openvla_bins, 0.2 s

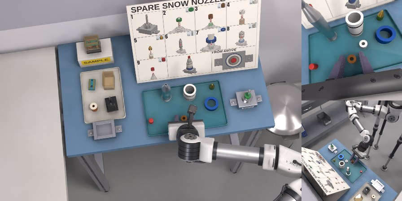R 110 59 1663, -1 -35 94, 100 -7 -1, 36. Camera 2465, -4 -35 -94

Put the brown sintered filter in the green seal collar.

128 128 128 128 128 128 35
